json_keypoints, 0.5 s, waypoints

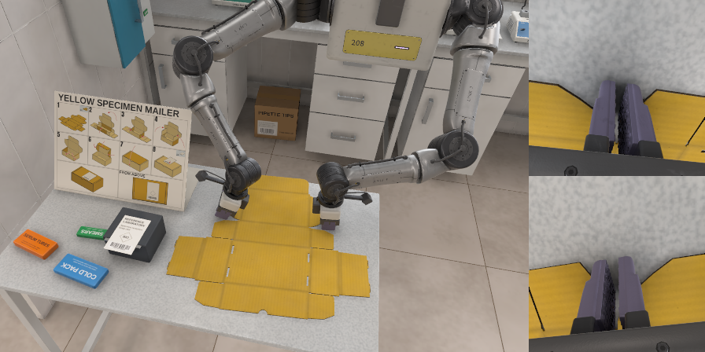R 471 -375 838, 3 -36 -93, -100 -9 0, 8. L 444 -67 834, 0 7 -100, 100 8 0, 8. Base. Camera 1250 -115 1758, -72 -13 -69, -20 98 2
{"right": {"points": [467.2, -331.5, 949.9, 484.7, -373.7, 838.1, 456.8, -376.1, 838.1]}, "left": {"points": [444.3, -75.5, 953.7, 457.7, -65.8, 834.0, 430.1, -68.2, 833.9]}, "base": [0.0, 0.0, 0.000]}

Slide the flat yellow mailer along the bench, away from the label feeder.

{"right": {"points": [436.0, -286.4, 949.9, 453.5, -327.8, 837.7, 424.5, -329.9, 837.7]}, "left": {"points": [416.7, -35.7, 953.4, 430.8, -25.9, 833.8, 402.0, -28.1, 833.7]}, "base": [0.1, -0.1, 0.000]}
